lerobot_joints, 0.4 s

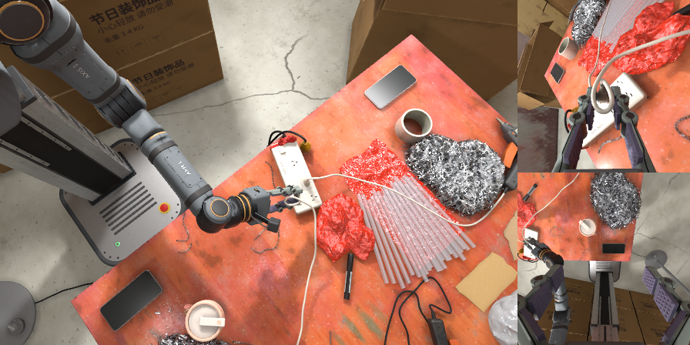R joints 108 -23 7 7 -114 25, 606 25 568, 0 0 -100, 0 -100 0, 106. L joints 4 7 82 -52 -70 35, 508 443 117, 29 80 -52, 51 -59 -63, 21. Torso joints 761. Camera 604 264 1012, -22 16 -96, 63 77 -1
{"right_j1.pos": 108.1, "right_j2.pos": -22.8, "right_j3.pos": 7.1, "right_j4.pos": 7.5, "right_j5.pos": -113.6, "right_j6.pos": 24.8, "right_grip.pos": 100, "left_j1.pos": 4.0, "left_j2.pos": 6.5, "left_j3.pos": 81.9, "left_j4.pos": -51.7, "left_j5.pos": -70.2, "left_j6.pos": 35.1, "left_grip.pos": 20, "t1.pos": 760.6}

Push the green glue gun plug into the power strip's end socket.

{"right_j1.pos": 108.2, "right_j2.pos": -22.8, "right_j3.pos": 6.8, "right_j4.pos": 7.5, "right_j5.pos": -113.5, "right_j6.pos": 24.8, "right_grip.pos": 100, "left_j1.pos": 9.4, "left_j2.pos": 9.6, "left_j3.pos": 72.6, "left_j4.pos": -49.0, "left_j5.pos": -68.0, "left_j6.pos": 74.4, "left_grip.pos": 11, "t1.pos": 760.6}
